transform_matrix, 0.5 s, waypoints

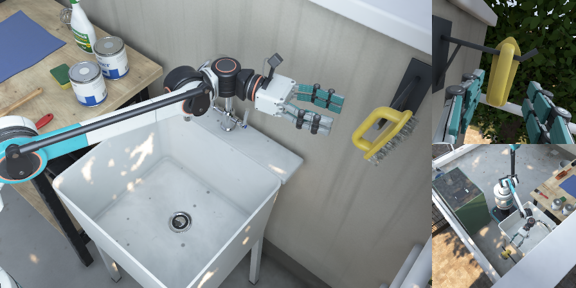R 817 -523 1299, 20 -98 4, -98 -20 2, 62. Camera 184 -742 1993, 47 40 -79, 65 -76 0
matrix: 0.009 -0.980 0.197 0.817 0.041 -0.197 -0.980 -0.523 0.999 0.017 0.038 1.299; gripper: 0.062

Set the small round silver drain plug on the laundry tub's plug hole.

matrix: 0.304 -0.830 0.468 0.716 -0.214 -0.538 -0.815 -0.359 0.929 0.148 -0.341 1.277
